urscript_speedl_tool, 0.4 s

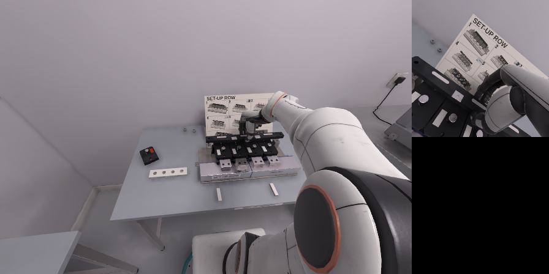R 205 487 552, -1 100 5, -12 -5 99, 32, tips 21 41 176, 33 94 178, 9 96 179, -14 61 80, -31 59 72. Base. Head -6 42. Camera 1457, 0 67 74, 100 0 0

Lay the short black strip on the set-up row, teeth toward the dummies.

speedl(in_tool([0.000, 0.000, 0.019, 0.00, 0.00, 0.00]), a=5)
rq_move(222)
set_thumb([0.000, 0.000, 0.000])
set_index([0.000, 0.000, 0.000])
set_middle([0.000, 0.000, 0.000])
set_ring([0.000, 0.000, 0.000])
set_little([0.000, 0.000, 0.000])
set_base([0.000, 0.000, 0.000])
set_head([0.00, 0.00])
